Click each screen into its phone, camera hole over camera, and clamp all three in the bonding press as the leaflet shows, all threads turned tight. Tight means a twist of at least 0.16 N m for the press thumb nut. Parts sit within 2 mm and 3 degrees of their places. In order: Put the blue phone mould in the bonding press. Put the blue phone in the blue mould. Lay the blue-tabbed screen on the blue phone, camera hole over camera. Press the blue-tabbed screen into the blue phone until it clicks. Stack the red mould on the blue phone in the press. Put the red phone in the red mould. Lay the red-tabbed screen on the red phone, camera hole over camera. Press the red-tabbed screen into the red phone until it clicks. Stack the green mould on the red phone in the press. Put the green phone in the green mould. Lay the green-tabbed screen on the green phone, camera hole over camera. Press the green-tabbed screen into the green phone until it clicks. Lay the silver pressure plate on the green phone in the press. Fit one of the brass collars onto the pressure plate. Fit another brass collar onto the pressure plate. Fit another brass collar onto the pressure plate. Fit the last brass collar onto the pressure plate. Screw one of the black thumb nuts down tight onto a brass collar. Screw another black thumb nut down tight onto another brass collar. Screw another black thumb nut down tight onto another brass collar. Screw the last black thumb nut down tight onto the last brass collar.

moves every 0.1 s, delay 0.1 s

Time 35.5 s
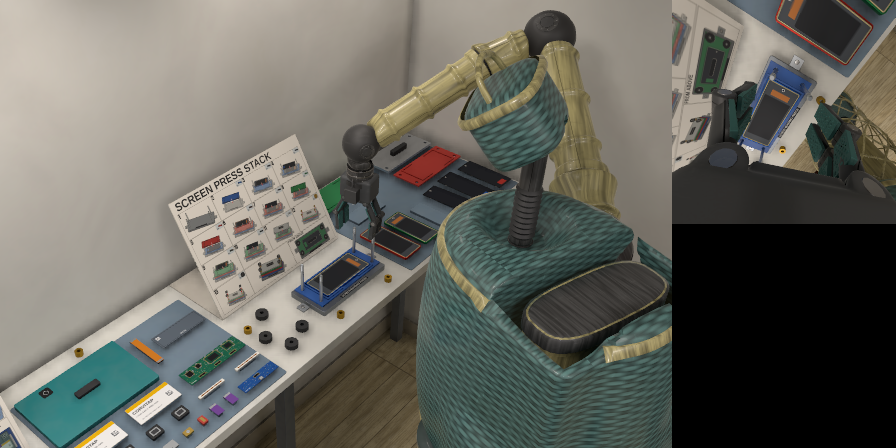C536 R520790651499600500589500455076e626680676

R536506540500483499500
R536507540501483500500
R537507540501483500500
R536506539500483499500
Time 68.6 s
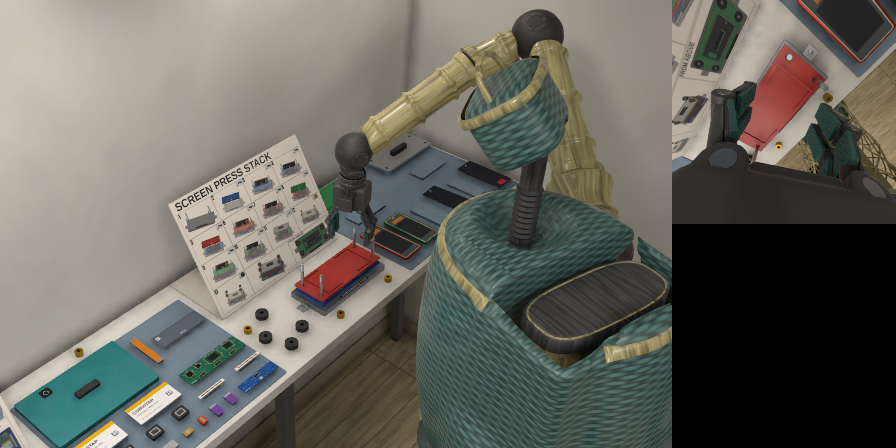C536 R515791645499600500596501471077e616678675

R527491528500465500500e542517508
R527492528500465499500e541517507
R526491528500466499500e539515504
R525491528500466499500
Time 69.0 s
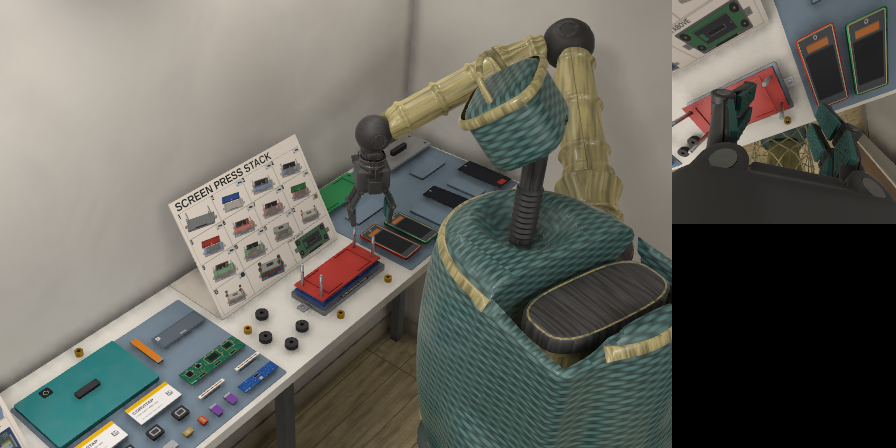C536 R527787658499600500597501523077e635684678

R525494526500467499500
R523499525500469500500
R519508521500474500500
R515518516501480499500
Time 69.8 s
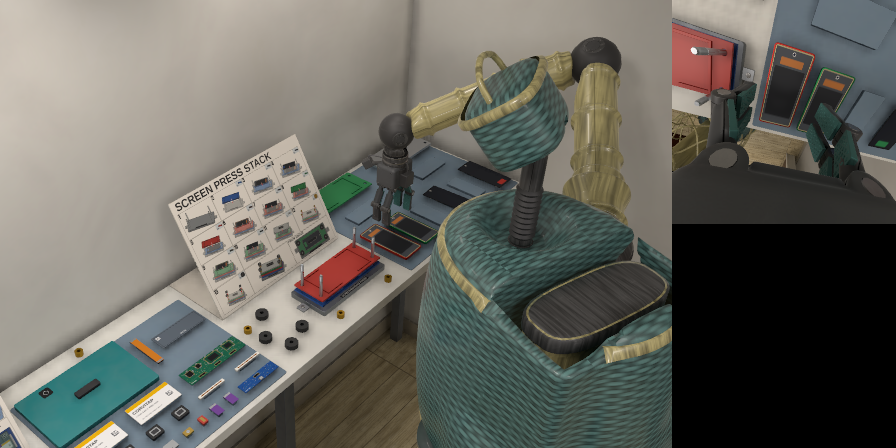C536 R541799673500600500564500577077e653699681

R500532500e493514506
R499528499e492511505
R499518499e497509504
R500509499e499505502
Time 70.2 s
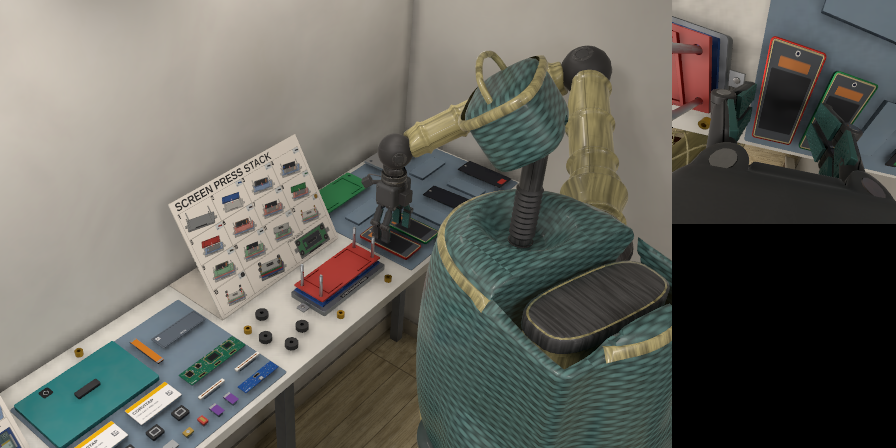C536 R541810673500600500564500577077e650703683

hold
R500501499
hold
hold
hold
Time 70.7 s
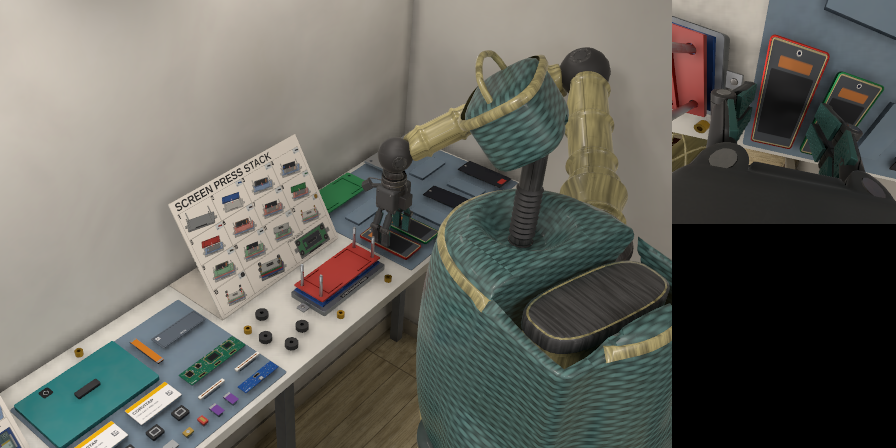C536 R541812673500600500564500577077e650704684

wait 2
R499504500
R499509500
R499511500
R499510500501499500500
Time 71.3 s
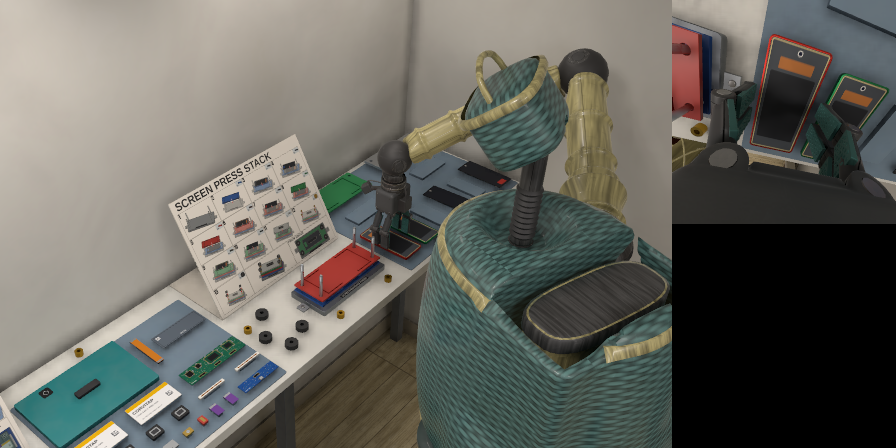C536 R540815673500600500564500577077e649706684

R499508499
R500505499
R500502500
hold
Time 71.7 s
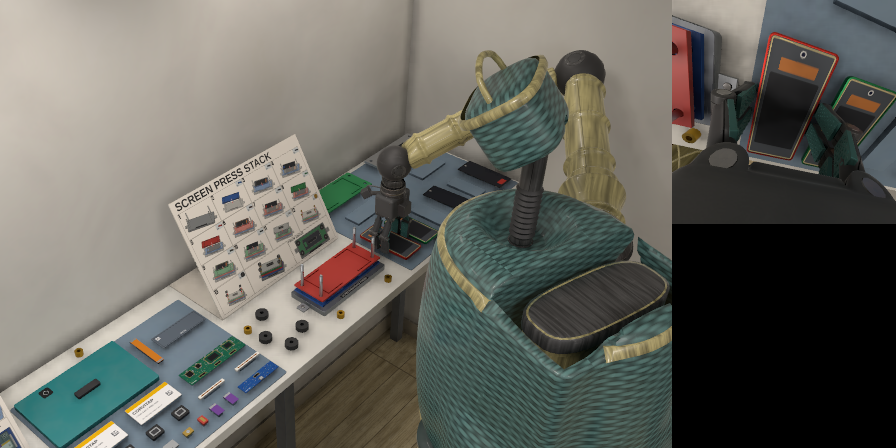C536 R540817673500600501564500577077e648707685

R499500499500500500482
hold
R500500500
hold
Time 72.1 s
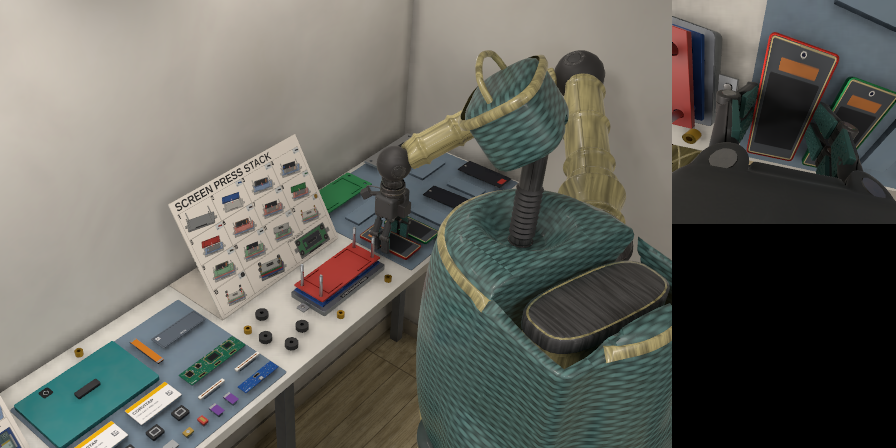C536 R540818673500600500564500577070e648707685

hold
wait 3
R500494499
R500486499
R499473500
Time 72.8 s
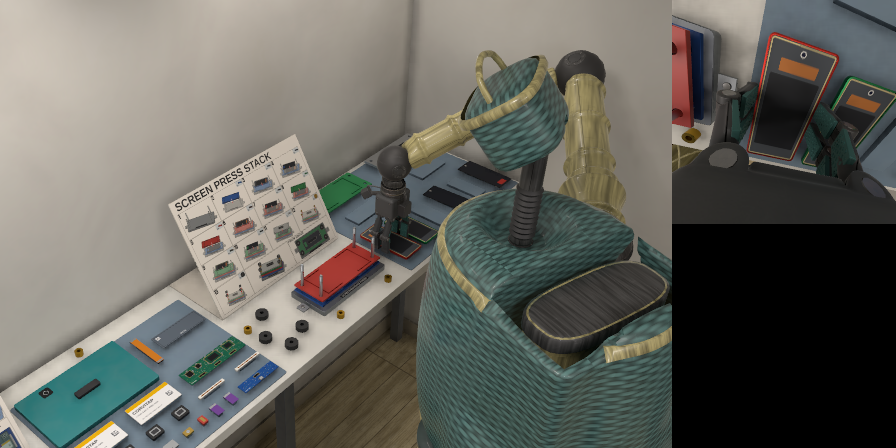C536 R540817673500600500564500577071e648706685

R499462499500501500500
R498455497500503500500
R495455494499506500500e506482493
R490463490499512500500
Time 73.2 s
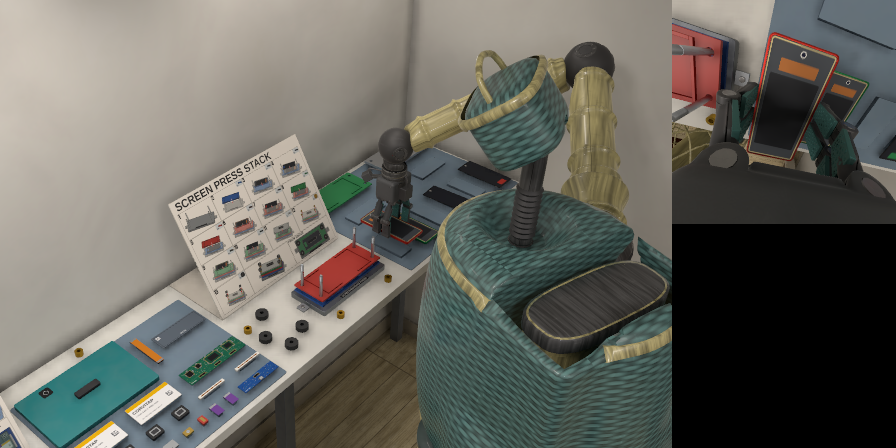C536 R540802672499600501565500576071e652699682

R485474485500519499500
R479483479500525499500
R476489475500530500500
R474493473500533500500
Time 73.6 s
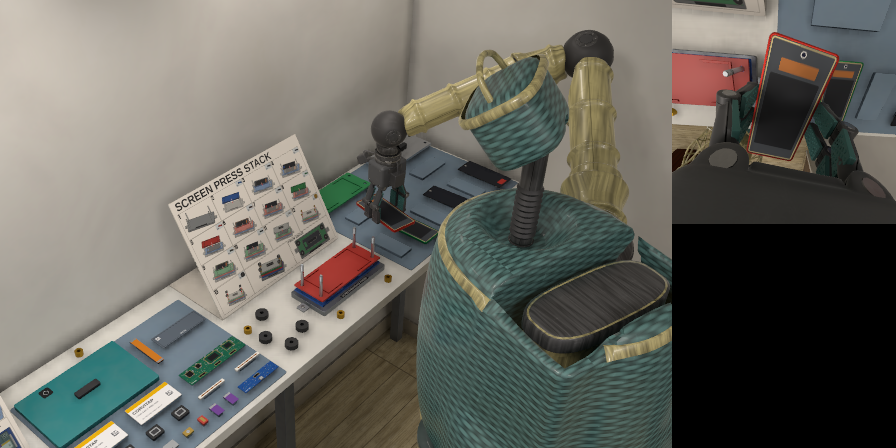C536 R534790666500600500583500556071e646691680

R474495472500534500500e466484496
R474496472500534500500e466485495
R475496472500533500500e466483493
R475495472500534500500e465482491
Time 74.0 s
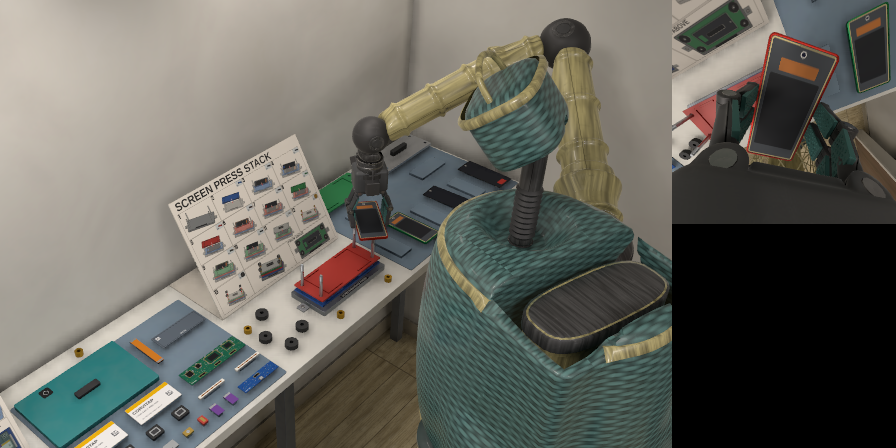C536 R522788653501600500600499502071e627681677

R474496472500534501500
R475500474500532501500
R478505476500529500500
R483513481500523500500
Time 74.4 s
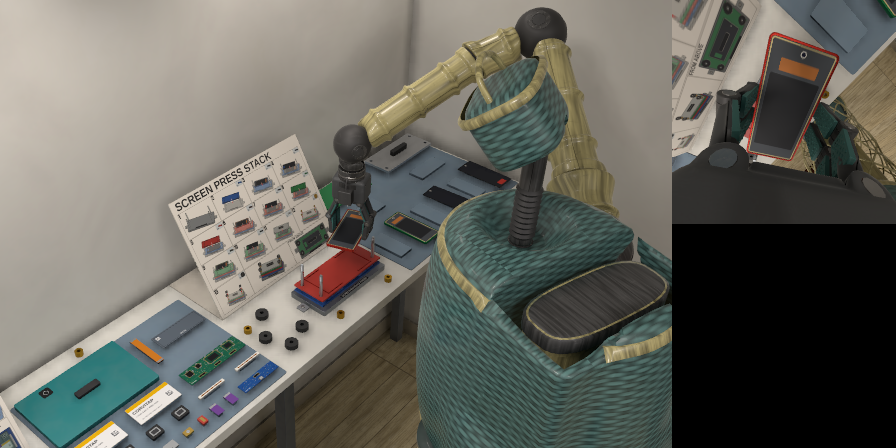C536 R512787642500600500591500459071e615676674

R487521486500518500500
R492528492500511501500
R497531496500505501500
R499530498e487516506
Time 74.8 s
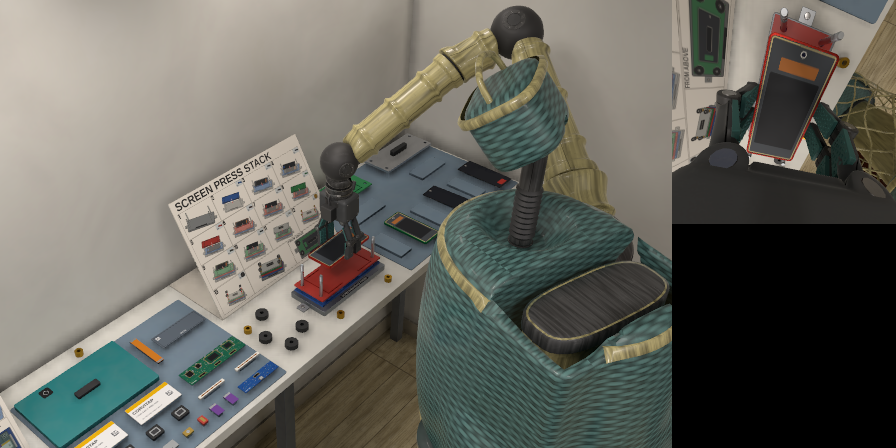C536 R506796636501600500576500435071e602675671

R500527499500500500500
R500518500
R500509500
hold
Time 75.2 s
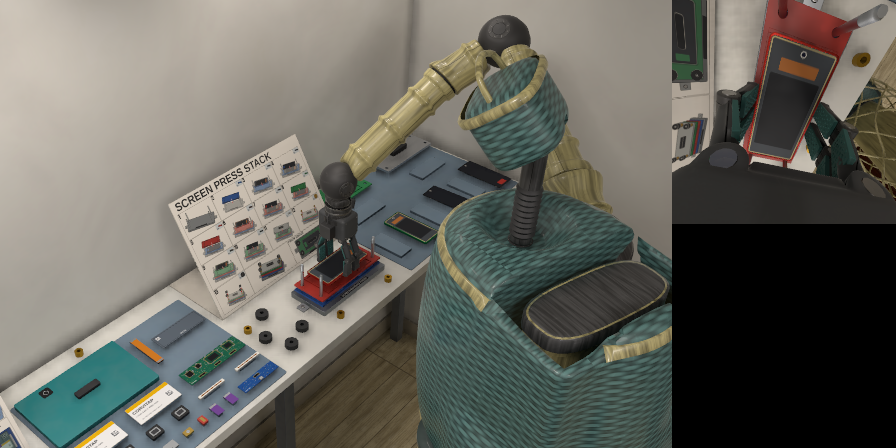C536 R506807636500600500575500434071e597681673

hold
hold
hold
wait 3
R500501499497500499500
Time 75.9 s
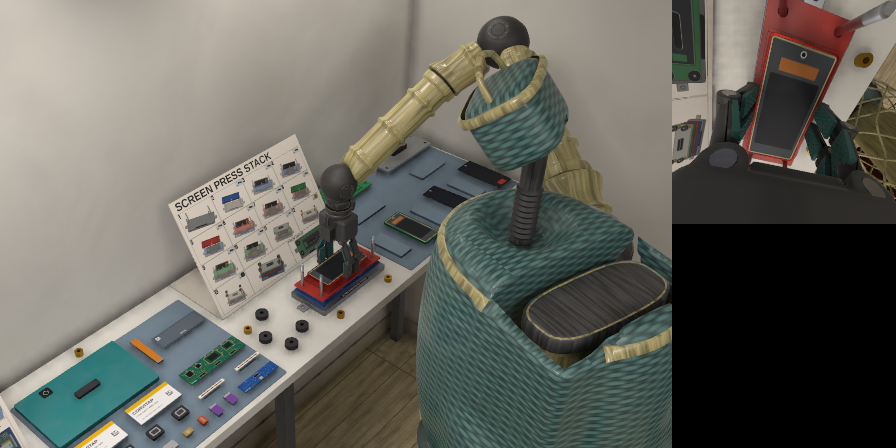C536 R506808636500600500575500434071e597681673

R500502498494500498500
R500503499
R500504500498500499500
hold
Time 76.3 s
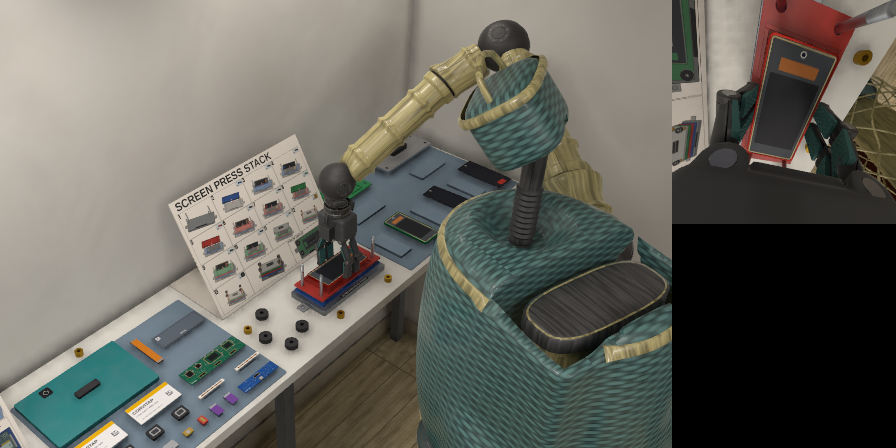C536 R506809636502600495575495434071e598684675

R500501500
R501501500502500499500
R500501500
R498500500502500499500
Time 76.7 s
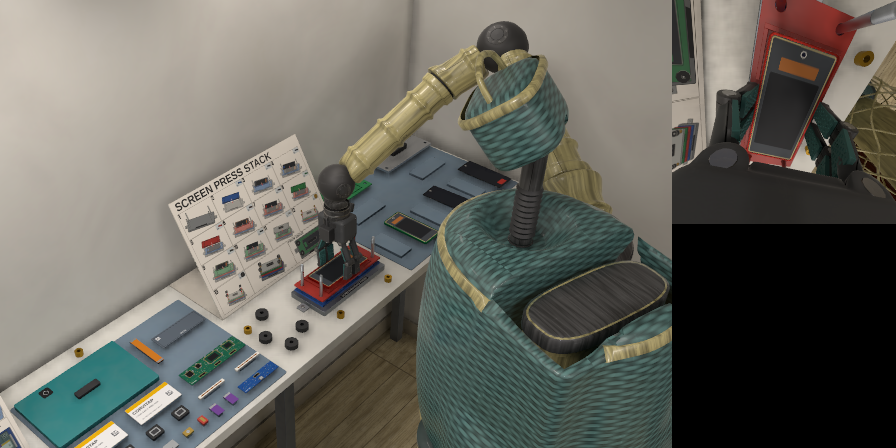C536 R506810636503600495575494435071e597685675

R498500501
R500501501502500502500
R501502500503500504500
R501501499503500503500
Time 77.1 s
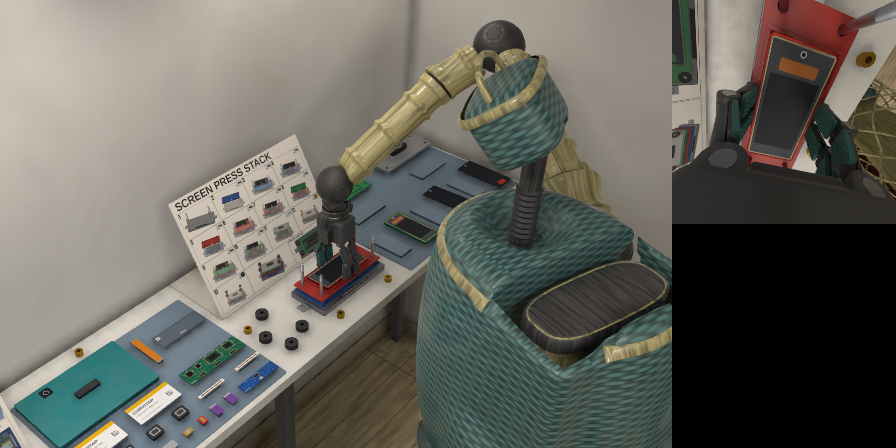C536 R506811636502600498575497434071e596683674

hold
R499500499
hold
hold
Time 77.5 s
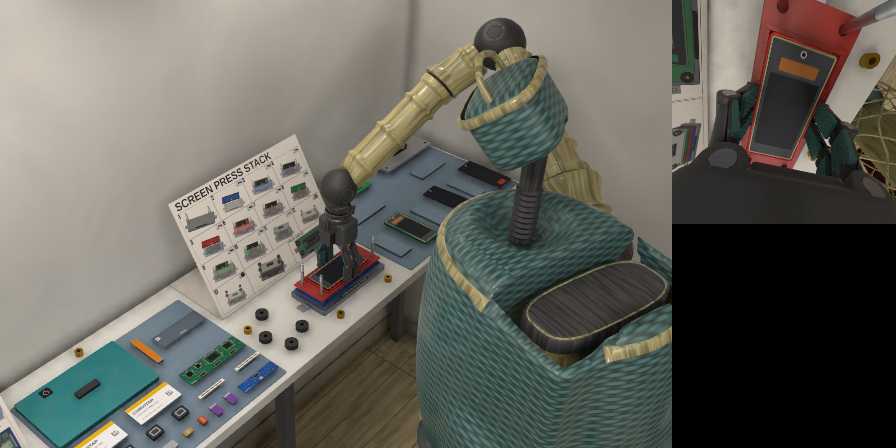C536 R506811636500600500576500435071e595682673

hold
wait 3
R500500500500500500510
hold
hold
